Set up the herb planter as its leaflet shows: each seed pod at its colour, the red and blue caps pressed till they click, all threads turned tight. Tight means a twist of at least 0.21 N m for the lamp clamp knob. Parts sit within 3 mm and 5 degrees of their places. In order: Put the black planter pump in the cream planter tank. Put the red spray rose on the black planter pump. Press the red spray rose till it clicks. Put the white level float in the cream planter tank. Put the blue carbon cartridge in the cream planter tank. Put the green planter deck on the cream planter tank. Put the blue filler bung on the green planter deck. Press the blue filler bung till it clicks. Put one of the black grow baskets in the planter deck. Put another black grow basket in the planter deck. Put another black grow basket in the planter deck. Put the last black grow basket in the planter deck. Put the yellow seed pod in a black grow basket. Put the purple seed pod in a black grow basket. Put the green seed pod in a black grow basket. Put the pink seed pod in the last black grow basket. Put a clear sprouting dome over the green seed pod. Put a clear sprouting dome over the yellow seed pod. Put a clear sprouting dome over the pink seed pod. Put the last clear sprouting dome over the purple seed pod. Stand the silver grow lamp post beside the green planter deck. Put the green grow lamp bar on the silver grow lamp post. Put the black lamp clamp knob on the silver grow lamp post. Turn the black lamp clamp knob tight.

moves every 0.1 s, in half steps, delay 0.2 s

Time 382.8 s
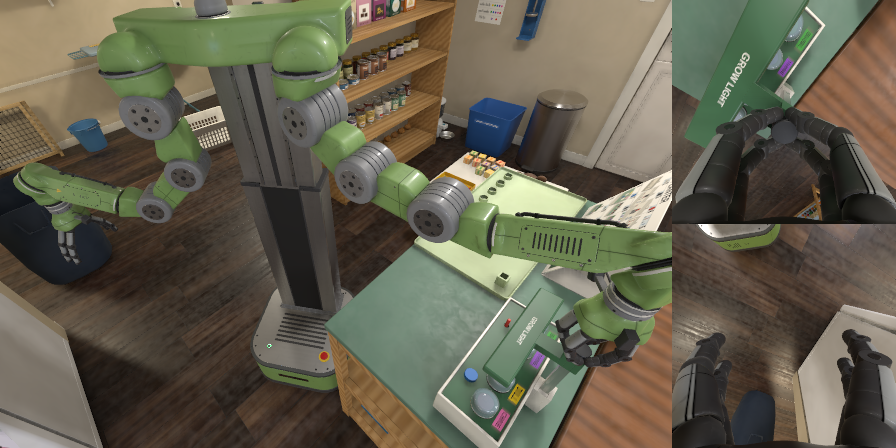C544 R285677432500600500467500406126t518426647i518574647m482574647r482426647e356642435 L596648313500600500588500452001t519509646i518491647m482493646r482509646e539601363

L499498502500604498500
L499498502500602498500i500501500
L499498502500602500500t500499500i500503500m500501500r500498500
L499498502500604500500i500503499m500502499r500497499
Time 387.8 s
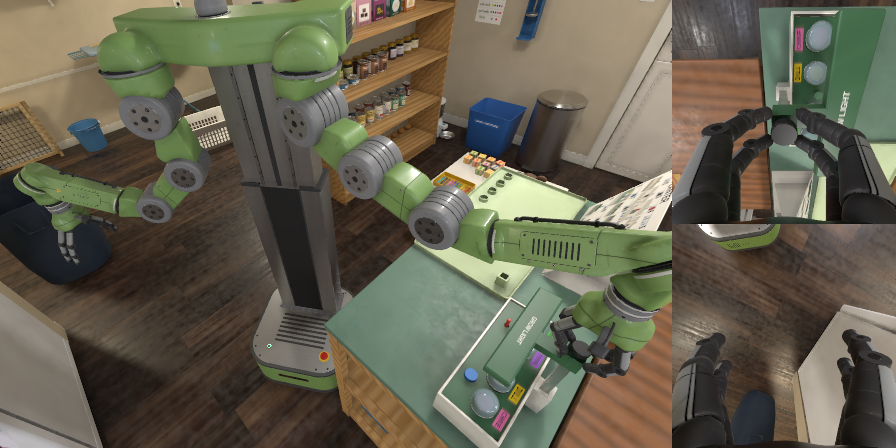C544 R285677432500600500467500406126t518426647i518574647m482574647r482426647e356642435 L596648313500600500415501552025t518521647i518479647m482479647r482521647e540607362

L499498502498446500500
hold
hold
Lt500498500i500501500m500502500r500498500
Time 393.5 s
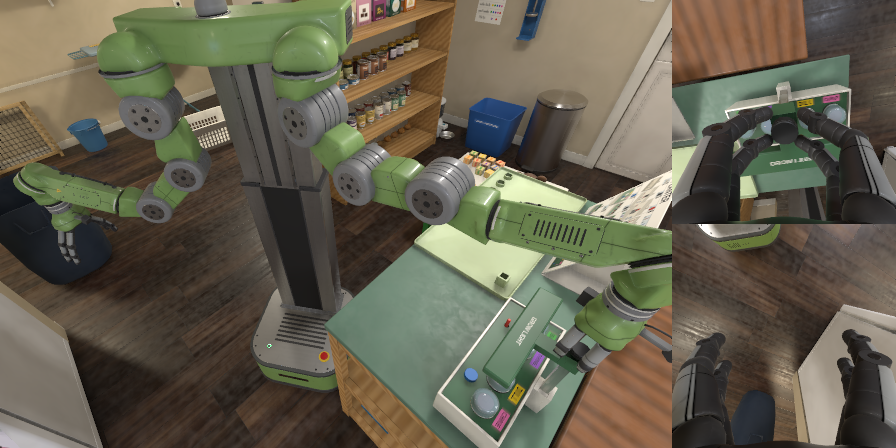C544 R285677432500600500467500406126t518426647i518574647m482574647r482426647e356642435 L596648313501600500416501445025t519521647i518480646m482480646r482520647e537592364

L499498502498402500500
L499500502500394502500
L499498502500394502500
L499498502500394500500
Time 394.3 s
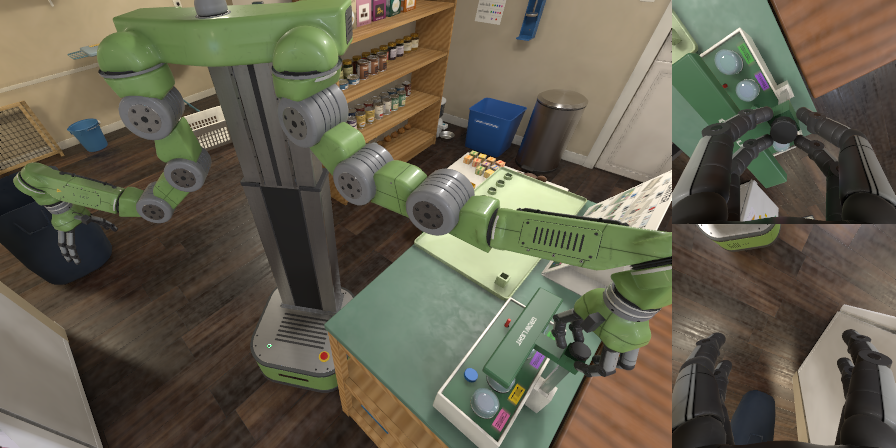C544 R285677432500600500467500406126t518426647i518574647m482574647r482426647e356642435 L596648313500600500552500414025t519521647i518480646m482480646r482520647e538598363

L499498502500394500500
L499498502500394500500
L499498502500396500500
L499498502500396500500
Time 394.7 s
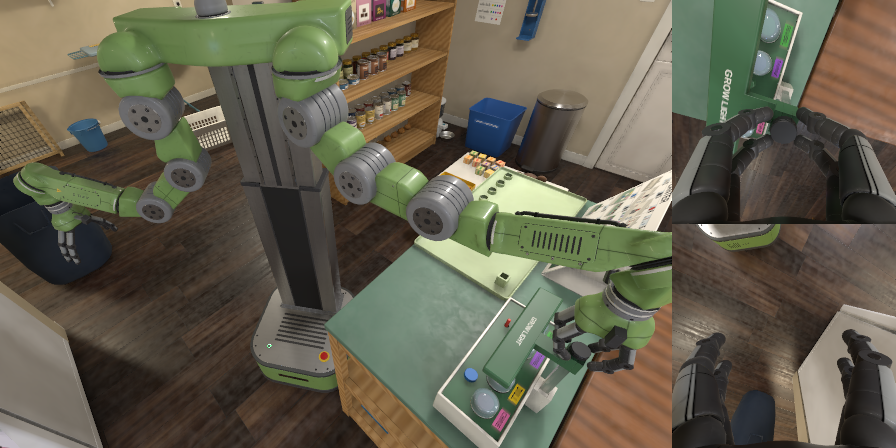C544 R285677432500600500467500406126t518426647i518574647m482574647r482426647e356642435 L596648313501600499597499478025t519521647i518480646m482480646r482520647e539602363

L499498502500394500500
L499498502498394500500
L500498502498394500500
L500498502498394500500
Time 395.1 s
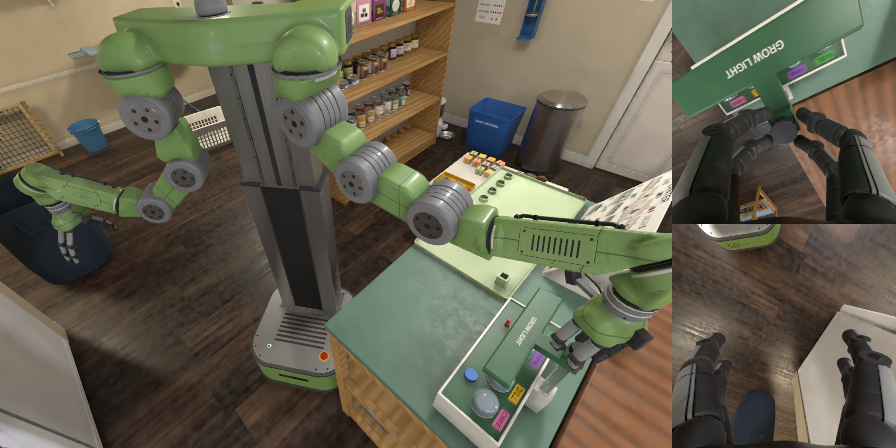C544 R285677432500600500467500406126t518426647i518574647m482574647r482426647e356642435 L596648313501600500589499545025t519521647i518480646m482480646r482520647e539604362

L499498502498394500500
L499498502499396502500
L499498502500396502500
L499496502500394500500
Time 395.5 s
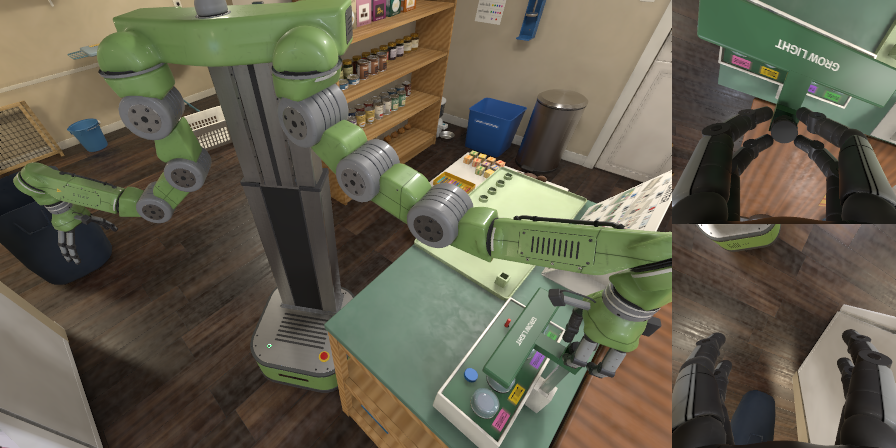C544 R285677432500600500467500406126t518426647i518574647m482574647r482426647e356642435 L596648313500600499530501595025t519521647i518480646m482480646r482520647e539605362

L499498502500394500500
L499498504498394500500
L499496502498394500500
L499498502498394500500
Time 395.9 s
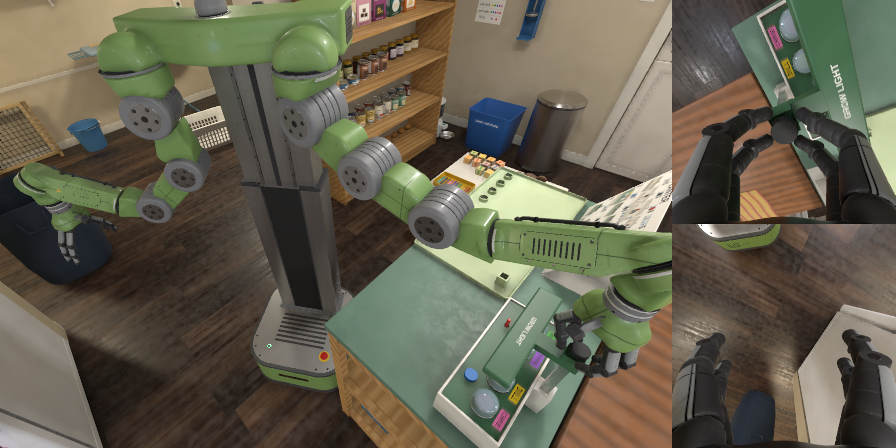C544 R285677432500600500467500406126t518426647i518574647m482574647r482426647e356642435 L596648313500600500452500588025t519521647i518480646m482480646r482520647e540606362

L499498502500394500500
L499498502500396500500
L499498502500426500500
L499498502500470500500
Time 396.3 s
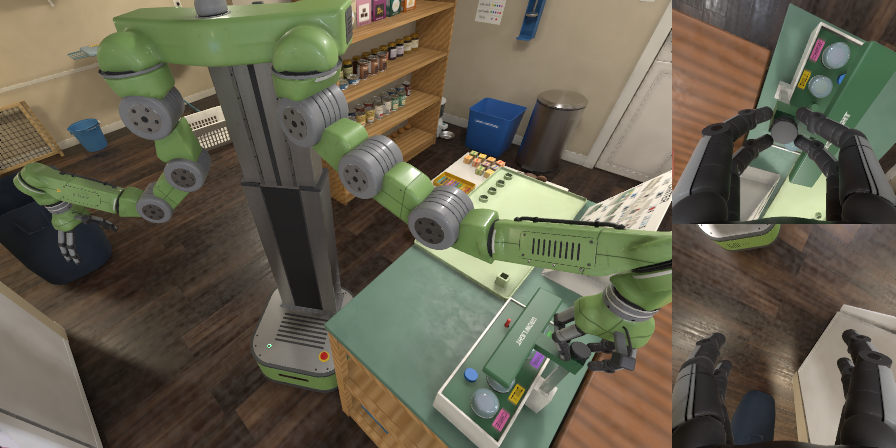C544 R285677432500600500467500406126t518426647i518574647m482574647r482426647e356642435 L596648313500600500404500527025t519521647i518480646m482480646r482520647e540606362

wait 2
Lt500499500r500499500
Lt500495500i500504500m500504500r500495500
Lt500495500
Lt500495500i500504500m500504500r500495500
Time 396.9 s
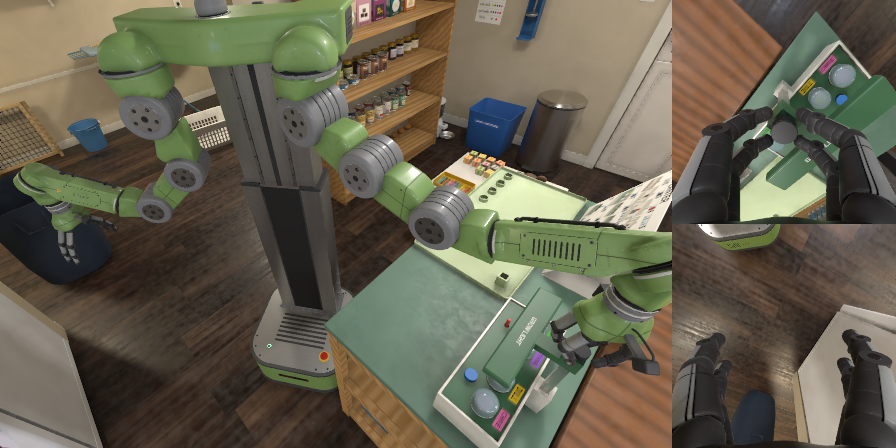C544 R285677432500600500467500406126t518426647i518574647m482574647r482426647e356642435 L596648313500600500401500514020t519518647i518481646m482481646r482518647e540606362

Lt500495500i500504500m500504500r500495500
Lt500495500i500504500m500504500r500495500
Lt500496500i500504500m500504500r500495500
Li500504500m500504500r500497500
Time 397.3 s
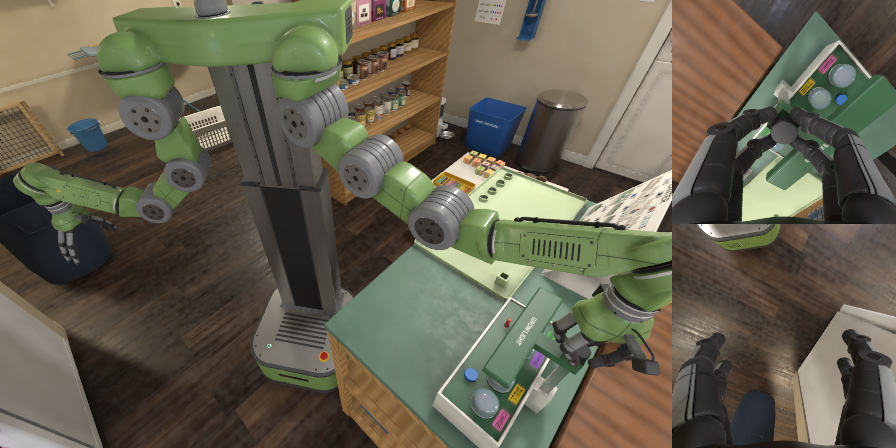C544 R285677432500600500467500406126t518426647i518574647m482574647r482426647e356642435 L596648313500600500401500514011t519512647i518485646m482486646r482513647e540606362

Lt500497499i500504499m500504499r500495498
Lt500493497i500509497m500509497r500490496
Li500507497m500507497r500492496
L499498502498510500500i500508497m500507497r500491496
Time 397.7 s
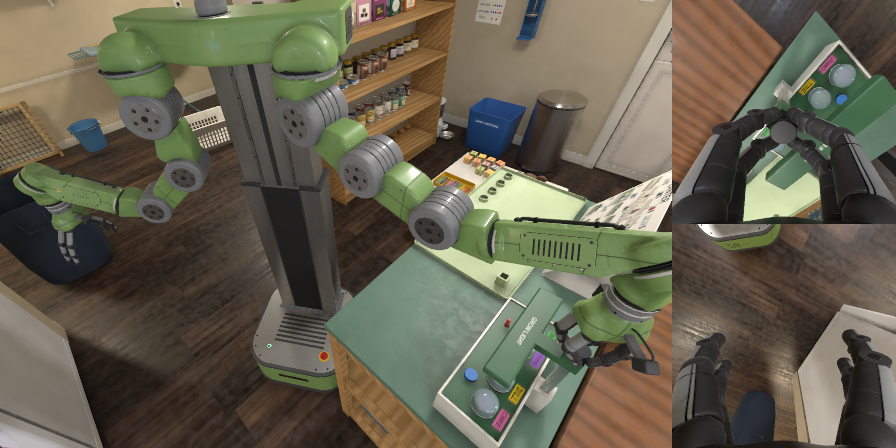C544 R285677432500600500467500406126t518426647i518574647m482574647r482426647e356642435 L596648313500600500401500514003t519507646i518489646m482489646r482511647e540606362

L499498502498528500500m500508497r500490496
L499498504500556500500
L499498502500584498500
L499498502500598498500i500510496
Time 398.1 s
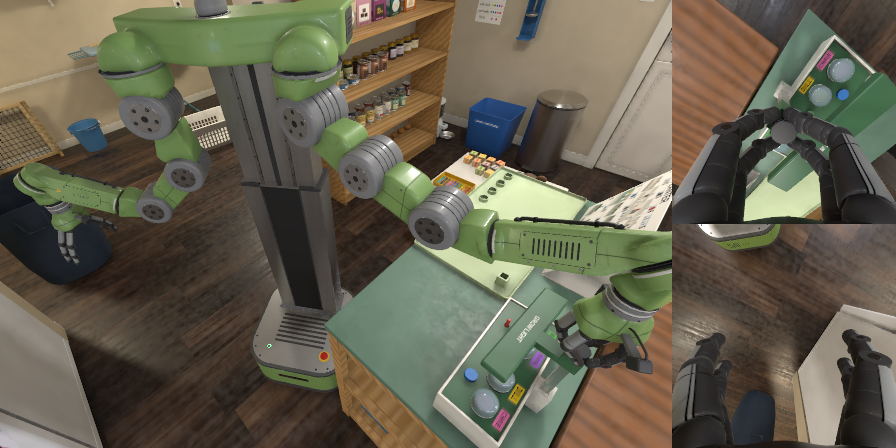C544 R285677432500600500467500406126t518426647i518574647m482574647r482426647e356642435 L596648313500600500407500536002t519506645i518487647m482491646r482511647e540606362

L499498502500604500500
L497500503502604500500i500512496m500503499r500488496
L497500503502606500500i500514495m500503498r500486495
L499498502500604500500t499499500
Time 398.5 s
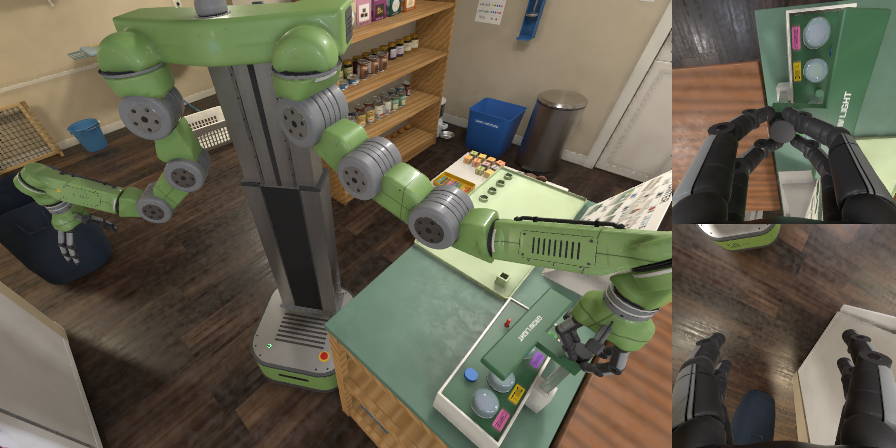C544 R285677432500600500467500405126t518426647i518574647m482574647r482426647e356642435 L596648313501600499456501590003t519505644i518486647m482494645r482510646e539606362

L499498502500604500500i500506498m500501500r500495498
L499498504500604500500t499501500i500505498m500500501r500496498
L499498502500604500500t499502501i500504499m500499501r500496499
L499498502502604500500i500504498m500499500r500496498
